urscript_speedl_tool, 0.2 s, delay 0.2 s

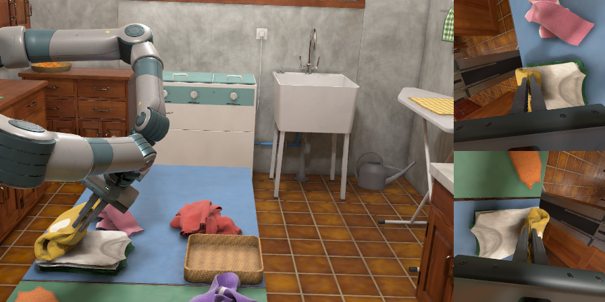R -341 564 1171, -58 79 20, -80 -60 3, 7. L -333 549 1308, -59 81 2, 81 59 -3, 7. Base. Camera 1476, 1 30 95, 100 -3 0

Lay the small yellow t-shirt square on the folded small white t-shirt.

speedl(in_tool([0.009, -0.082, 0.031, -0.08, -0.03, -0.01]), a=5) # right
rq_move(245) # right
speedl(in_tool([0.000, 0.096, 0.034, 0.10, 0.00, -0.02]), a=5) # left
rq_move(245) # left
set_base([0.000, 0.000, 0.00])
